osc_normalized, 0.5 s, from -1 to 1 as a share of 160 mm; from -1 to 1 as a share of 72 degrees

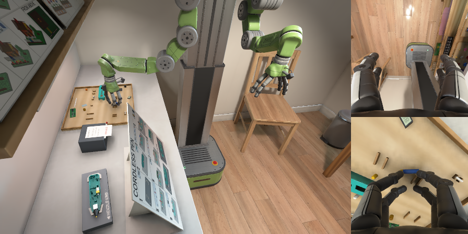R 5 -585 29, 0 -1 -100, 83 56 0, 26, tips 19 -19 146, 18 23 146, -18 15 144, -18 -14 144. L 347 172 252, 0 0 -100, 0 -100 0, 126, tips 18 74 147, 18 -74 147, -18 -74 147, -18 74 147. Base. Camera 1040 -466 734, -75 20 -63, 21 98 5

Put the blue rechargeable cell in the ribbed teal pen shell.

[0.002, -0.001, 0.107, 0.000, 0.000, 0.000, 0.82, 0.000, 0.000, 0.000, 0.000, 0.000, 0.000, 0.000, 0.010, 0.002, 0.000, 0.000, 0.000, 0.000, 0.000, 0.000, 0.000, 0.000, 0.000, -1.00, 0.000, 0.000, 0.000, 0.000, 0.000, 0.000, 0.000, 0.000, 0.000, 0.000, 0.000, 0.000, 0.000, 0.000, 0.000]
